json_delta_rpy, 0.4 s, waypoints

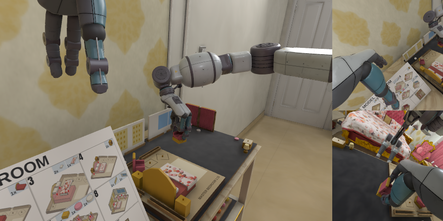R 688 -16 902, -3 1 -100, -99 11 4, 24, tips 21 26 153, 22 87 155, 9 55 79. L 464 452 1228, 0 0 -100, -100 0 0, 119, tips 22 14 152, 30 -130 154, 6 -130 154. Base. Camera 130 564 1287, 70 -63 -34, -65 -76 5

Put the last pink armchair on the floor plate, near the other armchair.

{"right": {"position": {"x": -8.6, "y": 57.4, "z": 3.4}, "rotation": {"roll": -0.8, "pitch": -0.2, "yaw": 34.6}, "grip": 0.08, "thumb": {"thumb_x": 1.2, "thumb_y": 16.3, "thumb_z": -3.0}, "index": {"index_x": 2.1, "index_y": -15.3, "index_z": -3.3}, "middle": {"middle_x": 0.0, "middle_y": 0.0, "middle_z": -0.1}}, "left": {"position": {"x": -0.3, "y": 0.0, "z": 0.3}, "rotation": {"roll": -0.1, "pitch": -0.1, "yaw": 0.0}}}
